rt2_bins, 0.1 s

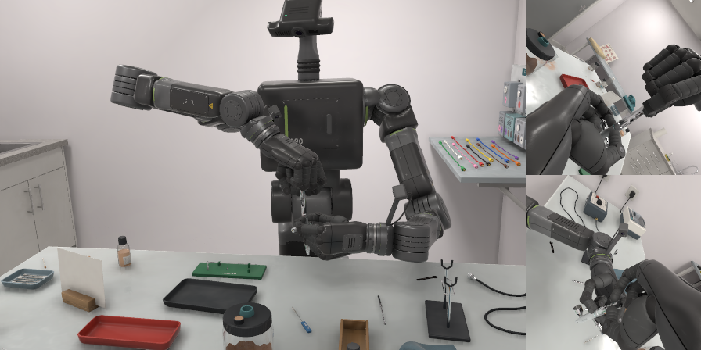R 444 -36 219, 2 11 -99, 44 89 10, 0, tips 18 34 107, 20 56 108, 6 44 65, -9 41 57, -21 41 52. L 436 -45 172, -67 -74 11, -74 67 2, 0, tips 19 -35 106, 19 -55 108, 7 -45 63, -10 -43 56, -22 -42 51. Base. Camera 1378 -69 502, -97 -5 -24, -4 100 -4

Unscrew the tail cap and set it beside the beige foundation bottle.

0 128 128 128 128 127 156 255 128 128 128 128 128 128 128 128 128 128 128 128 128 128 128 128 128 128 128 128 128 255 128 128 128 128 128 128 128 128 128 128 128 128 128 128 128 128 128 128
